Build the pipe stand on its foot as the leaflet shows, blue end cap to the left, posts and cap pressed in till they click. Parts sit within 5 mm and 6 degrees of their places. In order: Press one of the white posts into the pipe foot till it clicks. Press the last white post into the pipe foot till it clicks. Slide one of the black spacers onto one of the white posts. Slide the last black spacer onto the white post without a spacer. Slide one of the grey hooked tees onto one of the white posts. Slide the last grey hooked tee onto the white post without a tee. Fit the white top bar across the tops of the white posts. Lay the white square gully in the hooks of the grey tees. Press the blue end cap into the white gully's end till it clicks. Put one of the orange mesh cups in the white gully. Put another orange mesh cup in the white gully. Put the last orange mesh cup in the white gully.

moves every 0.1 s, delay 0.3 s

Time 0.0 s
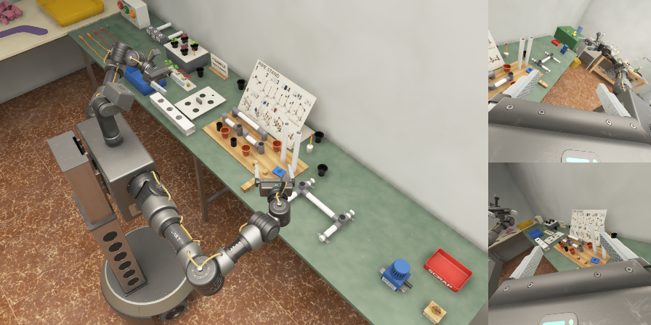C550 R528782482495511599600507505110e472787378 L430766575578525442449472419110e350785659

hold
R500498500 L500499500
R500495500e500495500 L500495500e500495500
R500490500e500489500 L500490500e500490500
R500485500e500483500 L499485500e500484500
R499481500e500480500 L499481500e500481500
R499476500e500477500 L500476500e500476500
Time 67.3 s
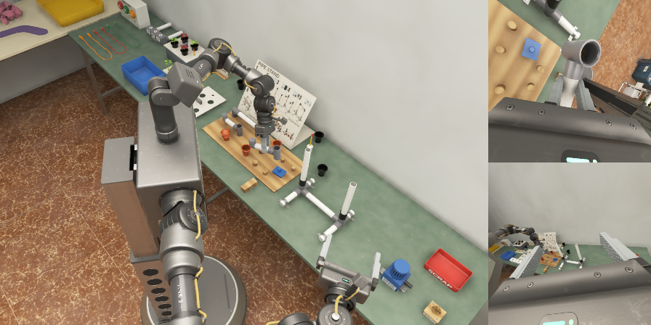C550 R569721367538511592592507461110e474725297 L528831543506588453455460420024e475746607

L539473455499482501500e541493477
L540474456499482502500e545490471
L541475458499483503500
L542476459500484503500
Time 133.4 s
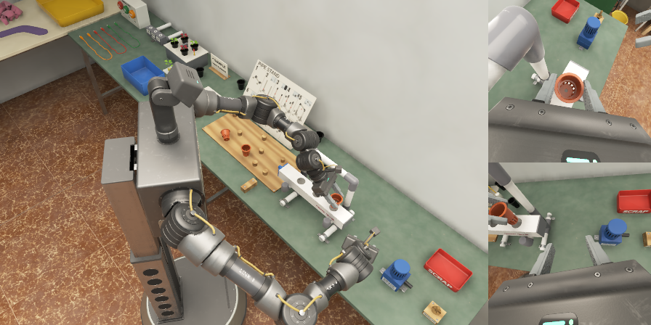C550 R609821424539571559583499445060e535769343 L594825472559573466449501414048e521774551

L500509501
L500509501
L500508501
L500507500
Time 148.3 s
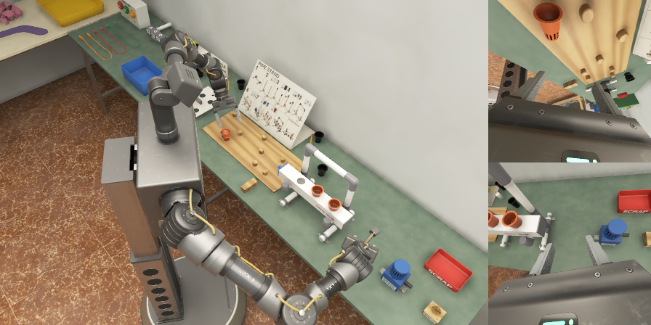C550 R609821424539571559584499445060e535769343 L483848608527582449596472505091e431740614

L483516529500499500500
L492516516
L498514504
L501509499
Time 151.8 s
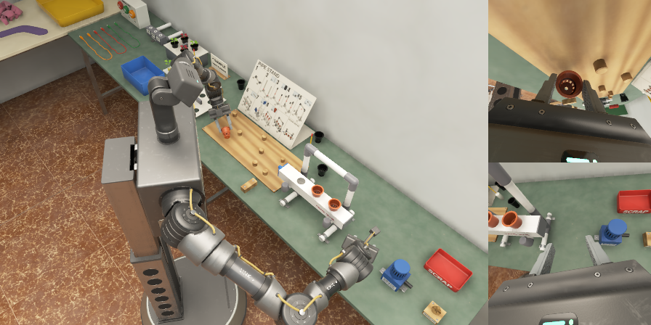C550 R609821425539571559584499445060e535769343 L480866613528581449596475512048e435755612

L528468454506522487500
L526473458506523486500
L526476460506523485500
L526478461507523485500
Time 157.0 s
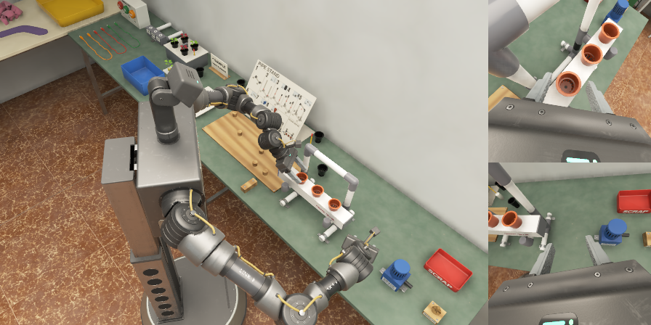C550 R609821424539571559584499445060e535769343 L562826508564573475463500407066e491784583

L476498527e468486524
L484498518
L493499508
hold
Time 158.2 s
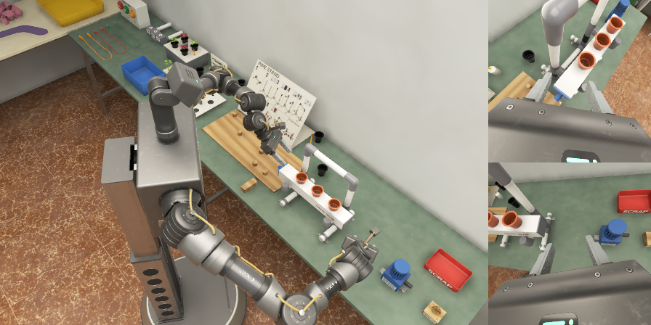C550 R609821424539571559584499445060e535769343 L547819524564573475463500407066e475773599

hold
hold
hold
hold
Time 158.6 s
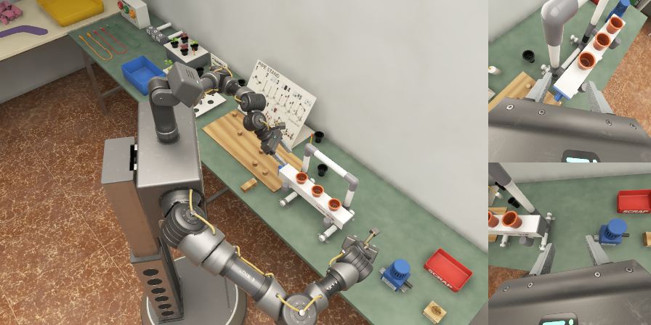C550 R609821424539571559584499445060e535769343 L547819524564573475463500407066e475773599

hold
hold
hold
hold
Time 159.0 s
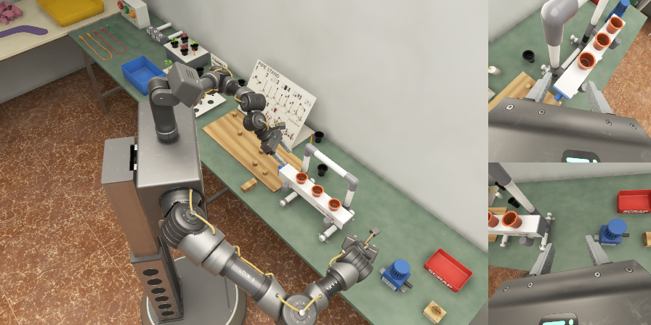C550 R609821424539571559584499445060e535769343 L547819524564573475463500407066e475773599

done
